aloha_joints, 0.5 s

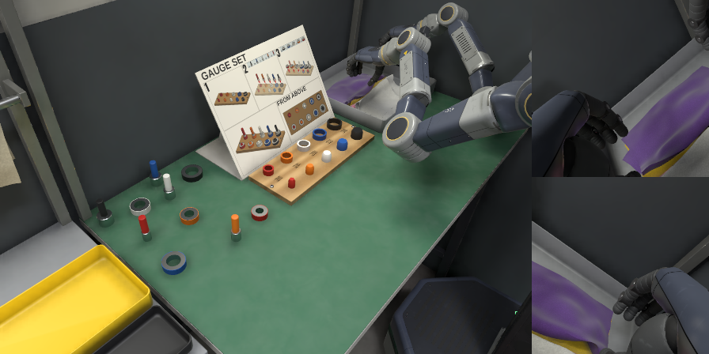R joints -15 38 40 88 2 -72 -29, 629 -263 960, 26 6 -96, 96 3 26, 40, tips 15 19 124, 21 74 125, 4 74 125, -12 74 121, -28 76 109. L joints -2 52 -54 75 6 -68 48, 611 -84 962, 25 -10 -96, -95 19 -26, 40, tips 15 -19 124, 21 -74 125, 4 -75 125, -13 -75 122, -27 -77 109. Torso joints 604. Base. Camera 11 1033 1602, 51 -56 -65, -74 -67 0
[-0.037, 0.907, -0.942, 1.314, 0.111, -1.182, 0.838, 0.42, 0.015, -0.019, 0.124, 0.021, -0.074, 0.125, 0.004, -0.075, 0.125, -0.013, -0.075, 0.122, -0.027, -0.077, 0.109, -0.270, 0.668, 0.703, 1.542, 0.037, -1.259, -0.513, 0.41, 0.015, 0.019, 0.124, 0.021, 0.074, 0.125, 0.004, 0.074, 0.125, -0.012, 0.074, 0.121, -0.028, 0.076, 0.109, 0.604, 0.000, 0.000, 0.000]

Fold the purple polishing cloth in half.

[-0.037, 0.915, -0.935, 1.319, 0.125, -1.200, 0.831, 0.41, 0.015, -0.020, 0.124, 0.021, -0.074, 0.125, 0.004, -0.074, 0.125, -0.013, -0.075, 0.122, -0.027, -0.076, 0.109, -0.268, 0.680, 0.699, 1.547, 0.024, -1.283, -0.507, 0.42, 0.032, 0.029, 0.123, 0.022, 0.086, 0.126, 0.004, 0.081, 0.127, -0.012, 0.077, 0.122, -0.027, 0.076, 0.109, 0.604, 0.000, 0.000, 0.000]
